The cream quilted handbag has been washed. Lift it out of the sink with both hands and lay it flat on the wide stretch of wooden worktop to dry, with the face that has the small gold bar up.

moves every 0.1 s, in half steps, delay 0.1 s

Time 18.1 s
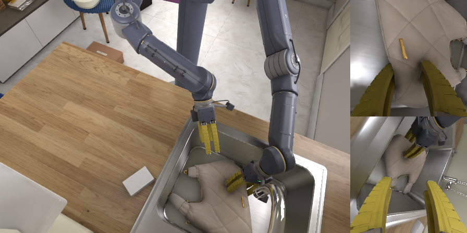C561 R539684321520572433506431428079e462626415 L571724292464590476407465507057e605648388

L499510503500500496490
L499510503500500496490
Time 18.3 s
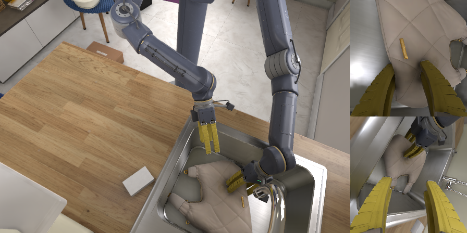C561 R539684321521572433506431428079e461626415 L571724292464590476407465507055e605648388

L499510503501500497490
L499512503499500498490
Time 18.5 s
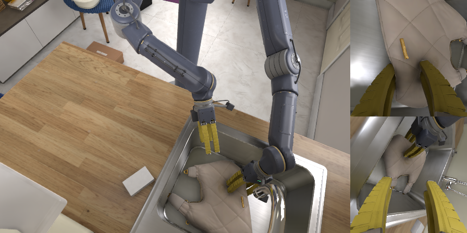C561 R539684321520572433506431428079e461626415 L571724292464590477407465507052e605648388

L499512503499500498490
L499512503501500497490
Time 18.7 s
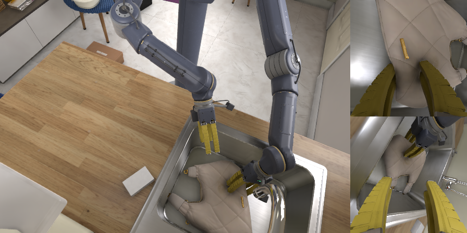C561 R539684321521572433506431428079e462626415 L571724292464590476407465507051e605648388

L499510503501500497490
hold
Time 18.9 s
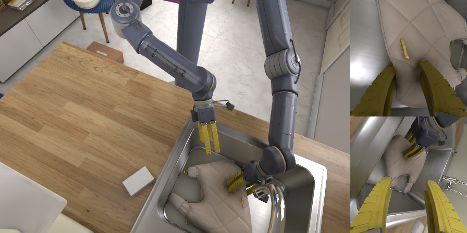C561 R539684321521572433506431428079e462626415 L571724292464590476407465507049e605648388

hold
L499508503
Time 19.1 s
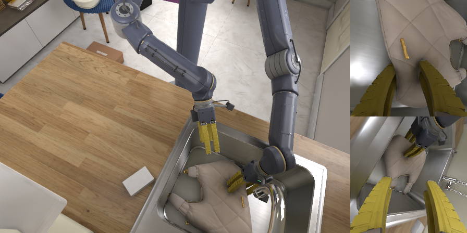C561 R539684321521572433506431428079e462626415 L571724292464590476407465507049e605648388

L499504503
L499500503
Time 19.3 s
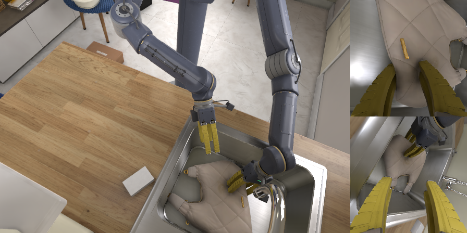C561 R539684321521572433506431428079e462626415 L571724292464590476407465507049e605648388

L499498503501502497490
L499496503
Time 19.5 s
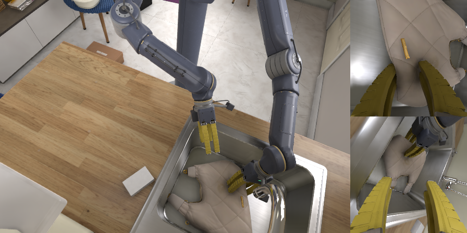C561 R539684321521572433506431428079e462626415 L571723292465590476407465507048e606648388

L499492503499500498500
L499488503
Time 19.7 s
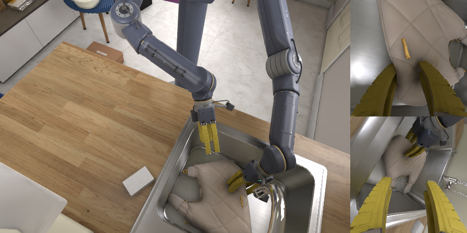C561 R539684321521572433506431428079e462626415 L571722292465591477406465507048e606648388

L500488500
L500492500500502500490
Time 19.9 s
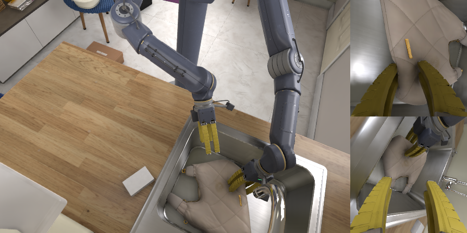C561 R539684321521572433506431428079e462626415 L571721292465591476406466507043e608648389

L500498500500500500490
L500500500499500498490
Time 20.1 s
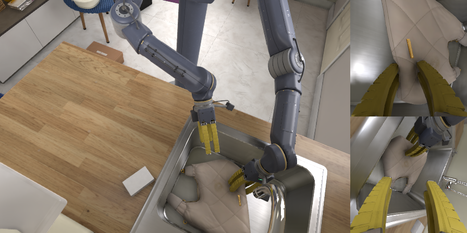C561 R539684321521572433506431428079e462626415 L571720292465591477406466507039e609648389

L499500498499500498490
L500500500500500500490
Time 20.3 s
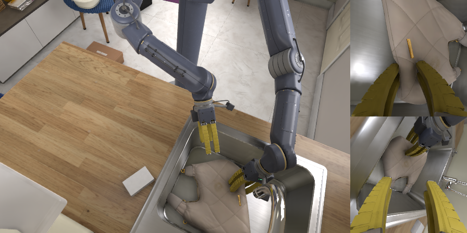C561 R539684321521572433506431428079e462626415 L571720292465591476406466507036e609648389

L500500500500500500490
L500500500500502500490
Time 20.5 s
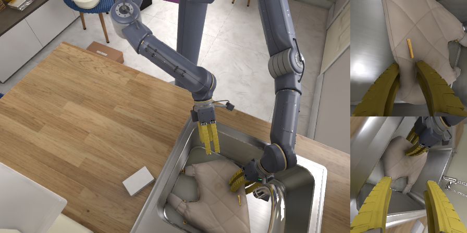C561 R539684321521572433506431428079e462626415 L571720292465591476406466507034e609648389

L500500500499502498490
L500500500499500498490
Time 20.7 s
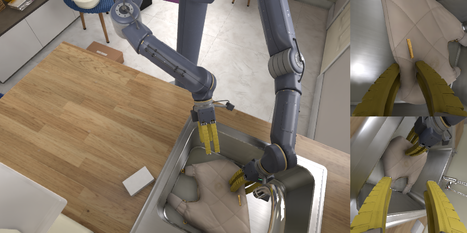C561 R539684321521572433506431428079e462626415 L571720292465591477406466507032e609648389

L500500500500500500490
L500500500500500500490
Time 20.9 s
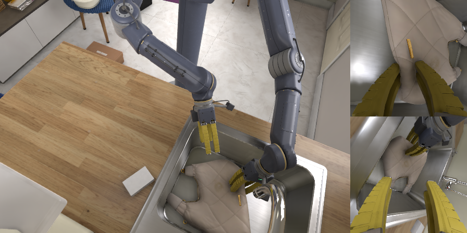C561 R539684321521572433506431428079e462626415 L571720292465591476406466507031e609648389

hold
L501494504504498500500
